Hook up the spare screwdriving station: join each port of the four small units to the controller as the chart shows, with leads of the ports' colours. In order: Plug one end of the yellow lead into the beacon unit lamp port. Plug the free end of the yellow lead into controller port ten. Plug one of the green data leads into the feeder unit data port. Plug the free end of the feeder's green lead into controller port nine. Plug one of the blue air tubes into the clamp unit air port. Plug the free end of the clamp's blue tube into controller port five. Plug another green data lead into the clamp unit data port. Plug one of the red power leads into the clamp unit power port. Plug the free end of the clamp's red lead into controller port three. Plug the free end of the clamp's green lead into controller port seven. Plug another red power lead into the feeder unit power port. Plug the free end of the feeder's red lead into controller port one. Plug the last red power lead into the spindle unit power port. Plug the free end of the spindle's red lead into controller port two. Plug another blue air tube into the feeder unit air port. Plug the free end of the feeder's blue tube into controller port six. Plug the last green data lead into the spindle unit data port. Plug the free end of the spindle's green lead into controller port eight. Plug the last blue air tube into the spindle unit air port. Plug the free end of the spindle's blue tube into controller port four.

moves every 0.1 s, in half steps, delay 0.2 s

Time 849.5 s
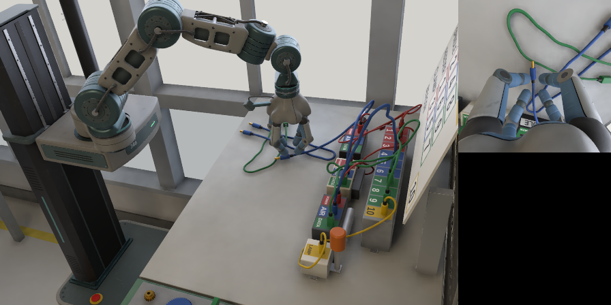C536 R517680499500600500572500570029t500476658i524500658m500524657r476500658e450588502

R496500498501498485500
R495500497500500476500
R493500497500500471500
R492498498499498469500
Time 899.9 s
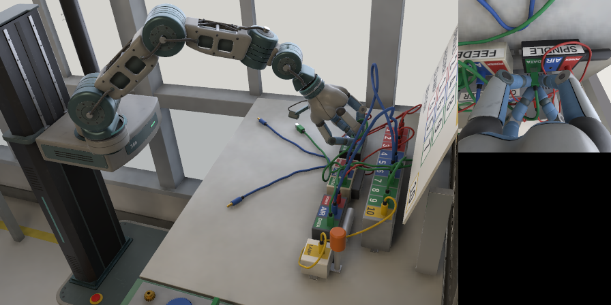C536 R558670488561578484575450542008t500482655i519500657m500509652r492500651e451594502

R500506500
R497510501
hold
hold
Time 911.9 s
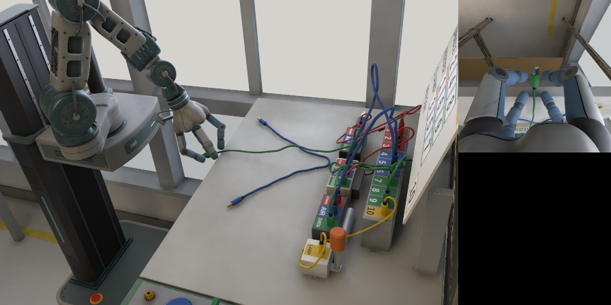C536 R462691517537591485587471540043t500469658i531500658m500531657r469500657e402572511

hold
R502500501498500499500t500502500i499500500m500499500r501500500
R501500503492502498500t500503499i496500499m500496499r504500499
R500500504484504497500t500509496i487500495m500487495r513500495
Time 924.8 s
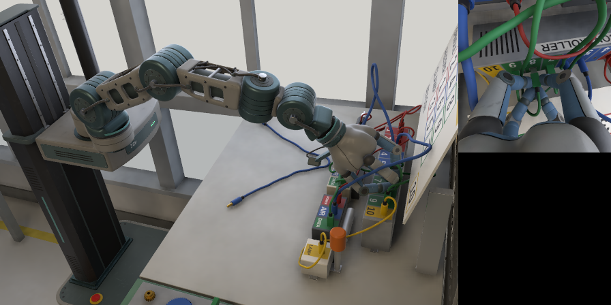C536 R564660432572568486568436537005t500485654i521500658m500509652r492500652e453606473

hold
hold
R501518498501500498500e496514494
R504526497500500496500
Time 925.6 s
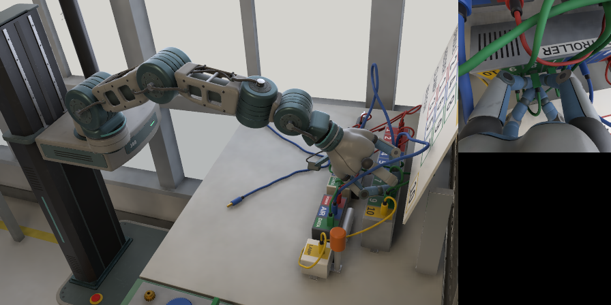C536 R564662432575565485565434538004t500485654i521500658m500509652r492500652e452607472

R504524497
R501516498
R499510497
R498506499
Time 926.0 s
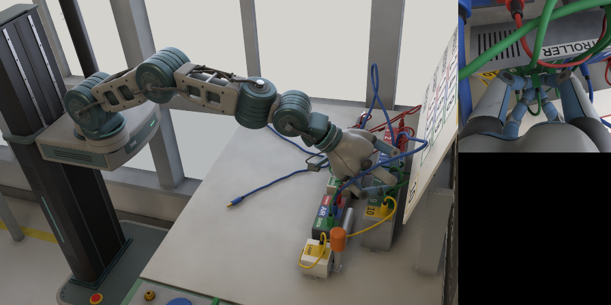C536 R564662432575565485565434538005t500485654i522500658m500509652r492500651e452607472

R498504499
hold
hold
R501512498500500496500
R502520496501500494500
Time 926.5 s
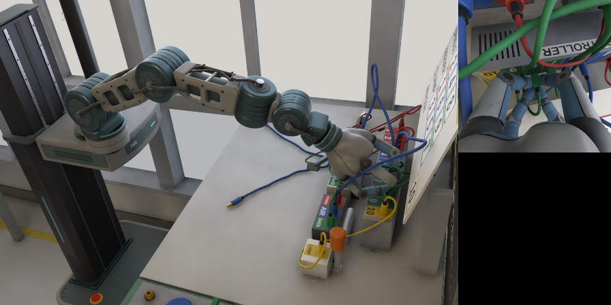C536 R563662432575565485565434538005t500485654i522500658m500509652r492500652e451606472

R504526497501500494500
R506532496501500494500
hold
hold
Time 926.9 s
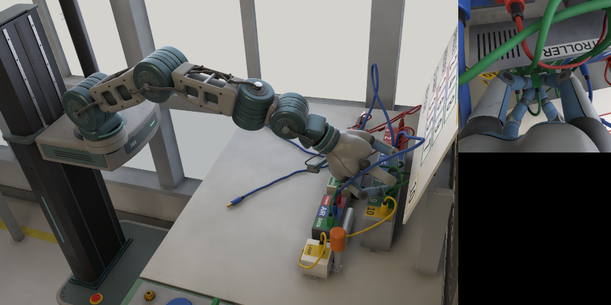C536 R563662432577562485562432539005t500485654i522500658m500509652r492500651e450606472

R504524497
R501518498
R499510497
R496504498
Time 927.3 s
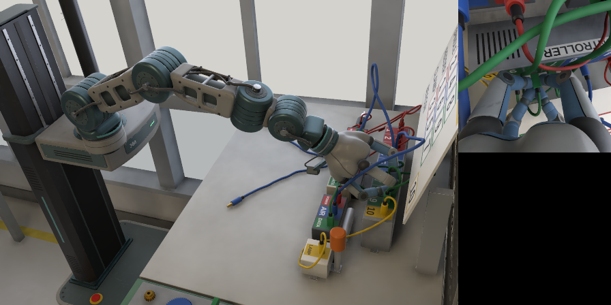C536 R563662432578561485561431539005t500485654i522500658m500509652r492500651e450606472

hold
hold
R504512497502500505500
R511520496504500511500
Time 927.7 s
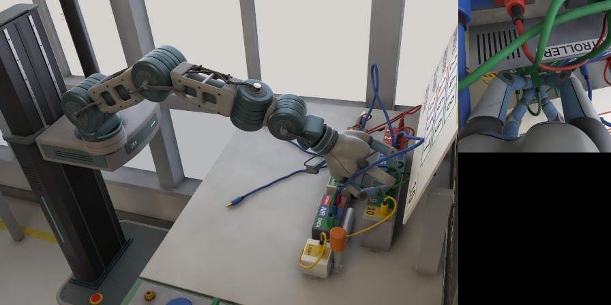C536 R563662433578561485562431539005t500485654i522500658m500509652r492500651e449606472

R513528495505500513500
R515534496503500512500
R513534495502500510500
hold
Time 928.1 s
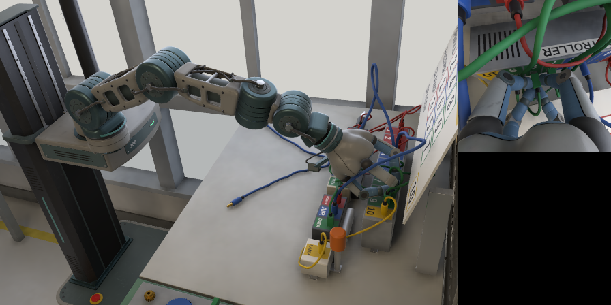C536 R564662432574566486565434538004t500486654i522500658m500509652r492500651e453607472

R506526496
R504518497
R502510496
R499504497
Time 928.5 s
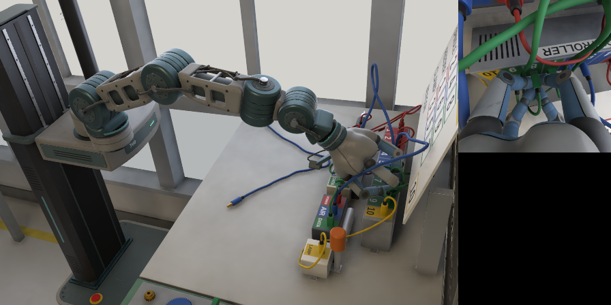C536 R564662432572568486568437537004t500486654i522500658m500509652r492500651e454608473

hold
R501504498
hold
hold
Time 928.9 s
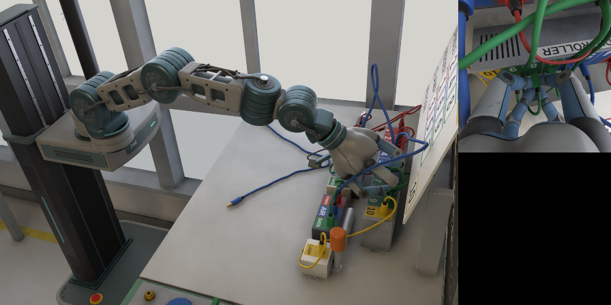C536 R564662432571569486568437537004t500485654i522500658m500509652r492500651e454607473

R501494498
R501484498
R501476498
R498472499
R490482502
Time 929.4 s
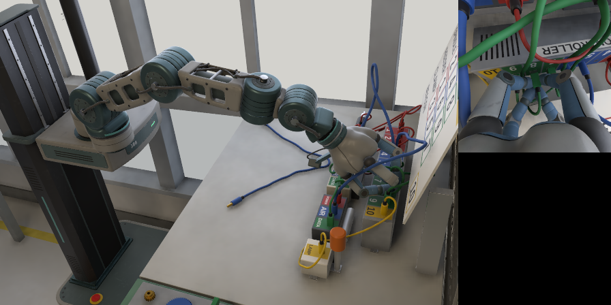C536 R564661432571569486569437537004t500485654i522500658m500509652r492500651e454607473

R486490507
hold
R496498503
hold
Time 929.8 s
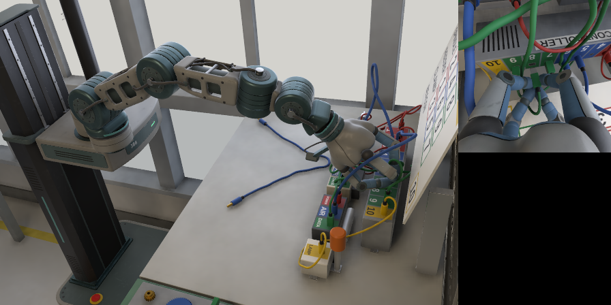C536 R562657433571569486568437537004t500485654i522500658m500509652r492500651e452604473

hold
hold
hold
R501506498504500497500
R502510496506502496500
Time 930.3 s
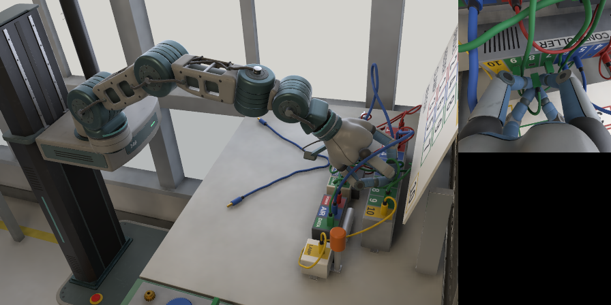C536 R562657433571569486568437537004t500485654i522500658m500509652r492500651e451603473

R503510495506502496500
R504508497504500495500
R503510499
R502512496
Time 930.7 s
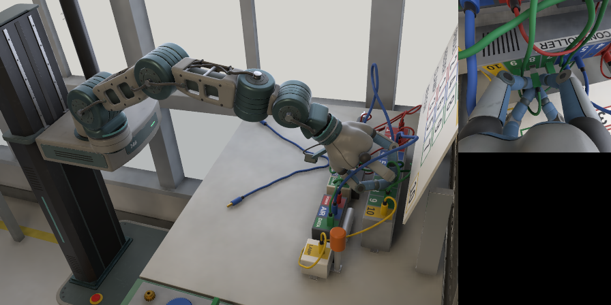C536 R562658433573568488567434534004t500485654i522500658m500509652r492500651e451605472

R504510497
R504506497
R504504497
R504504497
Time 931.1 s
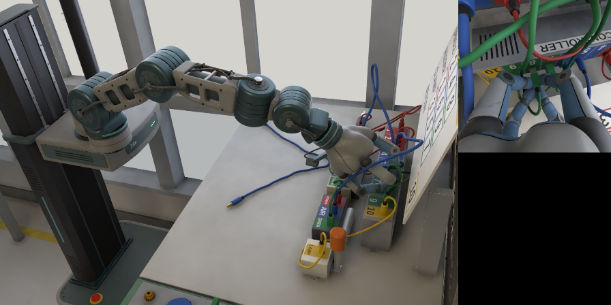C536 R563660432573567488566433534004t500485654i522500658m500509652r492500651e452606471

R503508499
R500512500
hold
hold
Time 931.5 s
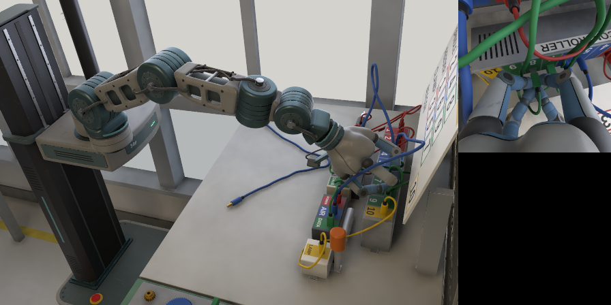C536 R563661432573567488566433534004t500485654i522500658m500509652r492500651e452607471

R500518500501500498500
R503524499502500496500
R503530499500500496500
R503534499500500496500
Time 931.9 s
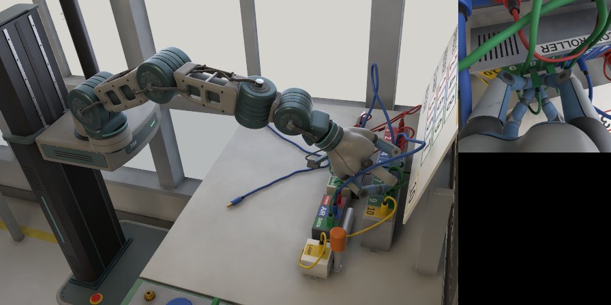C536 R563661432574566488565432534004t500486654i522500658m500509652r492500651e452607471

R503530499
hold
R501522498
R498516499
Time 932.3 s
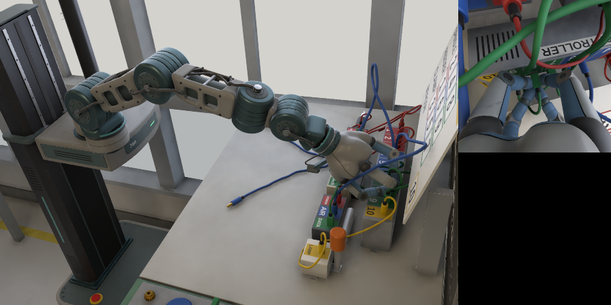C536 R563662432577563487563430535004t500486654i522500658m500509652r492500651e451607471

R498510499
R496504498
hold
hold
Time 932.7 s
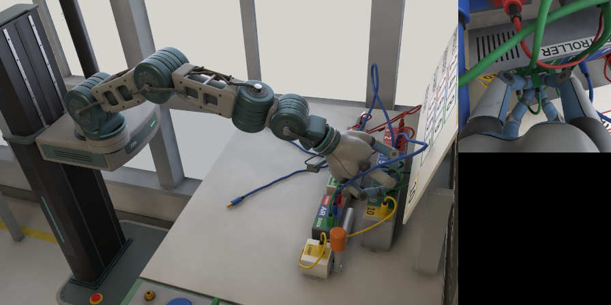C536 R563662432576563488563431535004t500486654i522500658m500509652r492500651e451606471

R498512499502500496500
R501518498501500494500
R503526499501500494500
R503532499500500496500e496520494
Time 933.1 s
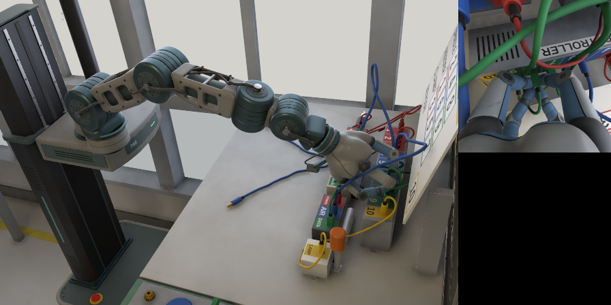C536 R563662432577563487563430535004t500486654i522500658m500509652r492500651e450606471

R504532497e498520495
R504530497503500499500
R501524498
R498518499
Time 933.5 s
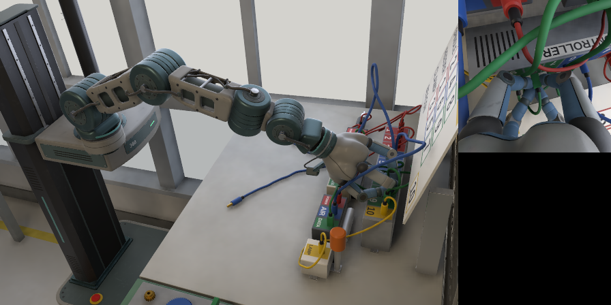C536 R563662432580559487559428536004t500486654i522500658m500509652r492500651e449607471

R496510498
R496504500
hold
hold
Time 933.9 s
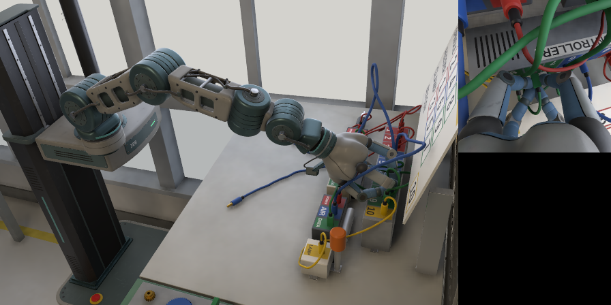C536 R563662432579559487560428535004t500486654i522500658m500509652r492500651e449606471

R503512499502500505500
R508520497503500512500
R512528497504500515500
R513534495504500515500
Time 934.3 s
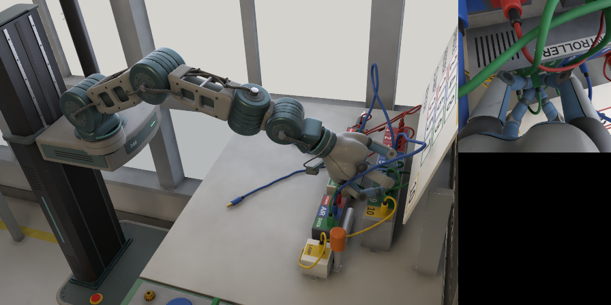C536 R563662432579560487561428535004t500486654i522500658m500509652r492500651e449606471

R511534496
hold
R505526498
R501518498
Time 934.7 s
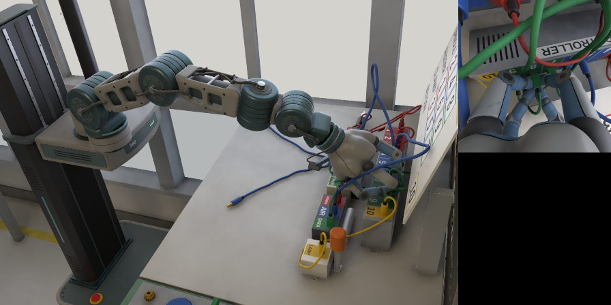C536 R564662432574567487566433534004t500486653i522500658m500509652r492500651e453609471

R499510497
R498504499
R498504499
hold
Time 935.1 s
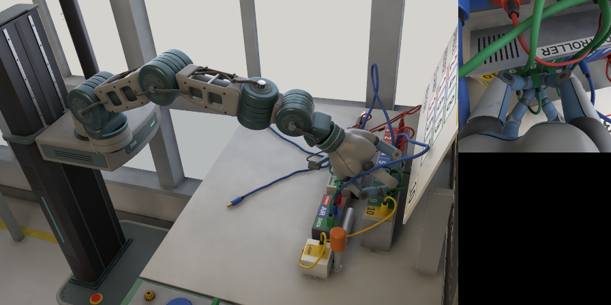C536 R564662432573567488567434534004t500486654i522500658m500509652r492500651e453608471

hold
R501494498
R501486498
R501480498
